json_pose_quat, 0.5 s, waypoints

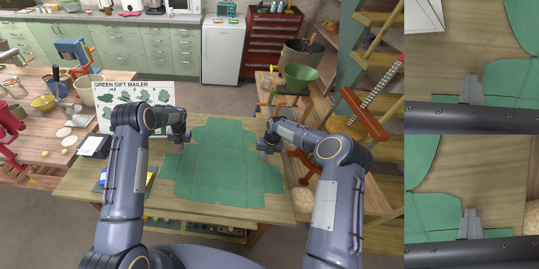R 635 -181 12, 0 0 -100, 5 -100 0, 0. L 612 241 12, 0 0 -100, 6 -100 0, 0. Base. Head 11 47. Camera 51 16 741, 67 14 -73, 20 -98 0
{"right": {"position": [0.635, -0.181, 0.012], "rotation": [0.002, 1.000, 0.027, -0.002], "gripper": 0.000}, "left": {"position": [0.612, 0.241, 0.012], "rotation": [0.001, -1.000, -0.029, 0.000], "gripper": 0.000}, "base": [0.000, 0.000, 0.000], "head": [0.200, 0.812]}

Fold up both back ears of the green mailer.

{"right": {"position": [0.638, -0.170, 0.016], "rotation": [0.000, 1.000, 0.028, -0.002]}, "left": {"position": [0.614, 0.234, 0.012], "rotation": [0.000, -1.000, -0.028, 0.001]}, "base": [0.000, 0.001, 0.001]}
